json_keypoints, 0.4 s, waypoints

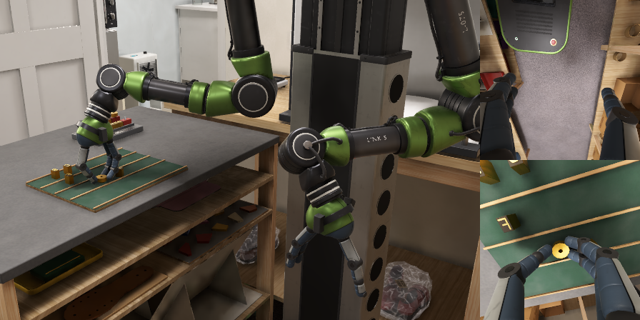R 293 -438 26, -4 1 -100, -100 3 4, 19, tips 0 -20 145, 12 16 146, -12 18 147. L 224 190 -15, 0 0 -100, 0 100 0, 126, tips 0 75 145, 12 -74 147, -12 -74 147. Base. Camera 955 643 533, -69 -63 -36, -68 74 0
{"right": {"points": [298.0, -438.3, 145.5, 313.1, -438.3, 24.9, 273.7, -436.9, 26.4], "thumb": [0.0, -19.7, 145.4], "index": [11.5, 15.7, 146.5], "middle": [-11.5, 17.9, 146.7]}, "left": {"points": [223.4, 190.2, 105.2, 223.9, 262.9, -15.0, 223.2, 116.8, -14.6], "thumb": [0.0, 75.2, 145.4], "index": [11.5, -74.1, 146.5], "middle": [-11.5, -74.1, 146.5]}, "base": [0.0, 0.0, 0.000]}

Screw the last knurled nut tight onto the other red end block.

{"right": {"points": [295.2, -426.9, 160.8, 305.1, -437.5, 41.1, 280.7, -436.9, 41.5], "thumb": [0.0, -14.3, 143.4], "index": [11.5, 12.7, 145.3], "middle": [-11.5, 12.9, 145.7]}, "left": {"points": [223.6, 190.1, 105.2, 224.1, 262.9, -15.0, 223.5, 116.8, -14.6]}}
